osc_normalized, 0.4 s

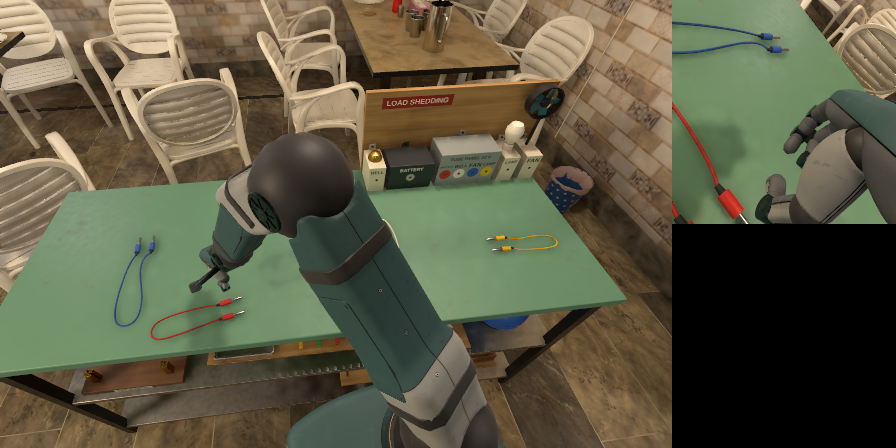R 511 318 66, -8 9 -99, 91 41 -4, 15, tips 17 26 107, 17 68 108, 6 44 75. Base. Head -15 49. Camera 16 153 769, 64 -17 -75, -26 -97 0

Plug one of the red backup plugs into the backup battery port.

[-0.041, 0.005, -0.056, 0.066, 0.044, -0.103, 0.77, 0.000, 0.013, -0.003, 0.003, -0.016, -0.003, 0.000, 0.000, 0.000, 0.000, 0.000, 0.000, 0.000, 0.000]
